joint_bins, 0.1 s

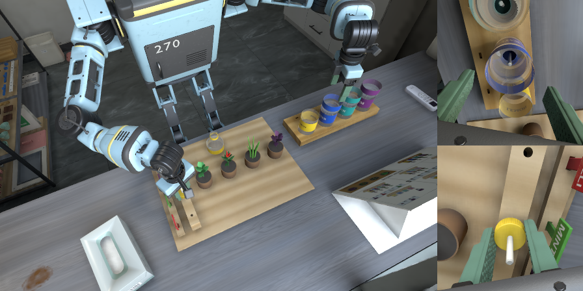R joints 83 31 -68 82 66 -92 -158, 553 -193 72, 1 1 -100, 41 -91 -1, 32. L joints 87 65 -60 97 81 -98 -83, 486 426 194, 1 0 -100, 94 -35 1, 78. Torso joints 453. Base. Camera 960 -186 841, -56 18 -81, 40 91 -7

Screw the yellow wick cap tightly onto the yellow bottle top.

131 129 129 131 130 124 129 66 127 128 130 127 133 129 129 209 128 128 128 128
